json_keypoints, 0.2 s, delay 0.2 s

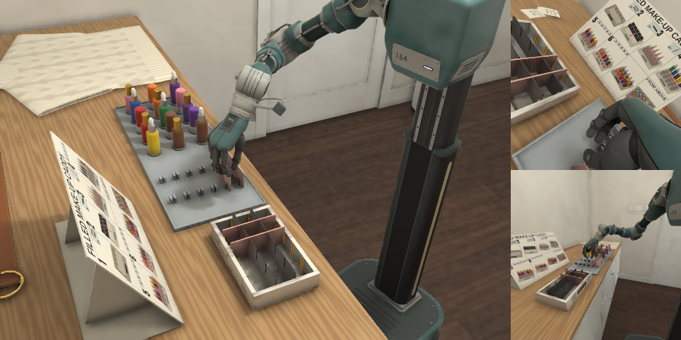R 485 -209 104, 0 1 -100, 99 17 0, 14, tips 15 32 124, 24 61 125, 7 61 125, -10 40 66, -21 39 60. Base. Camera 1141 661 913, -52 -61 -60, -77 64 2
{"arm": {"points": [485.5, -210.7, 223.6, 468.4, -211.9, 103.6, 501.9, -206.3, 103.6], "thumb": [15.0, 32.3, 124.4], "index": [23.7, 61.2, 125.4], "middle": [6.6, 61.3, 124.9], "ring": [-9.8, 40.3, 66.2], "little": [-21.1, 38.7, 59.8]}, "base": [0.0, 0.0, 0.000]}

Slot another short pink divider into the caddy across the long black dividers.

{"arm": {"points": [463.8, -271.1, 220.6, 446.3, -268.4, 100.7, 480.2, -273.5, 100.5], "thumb": [14.9, 32.4, 124.4], "index": [23.7, 61.7, 125.3], "middle": [6.5, 61.4, 124.9], "ring": [-9.9, 40.6, 66.0], "little": [-21.3, 39.1, 59.4]}, "base": [-0.1, -0.1, 0.000]}
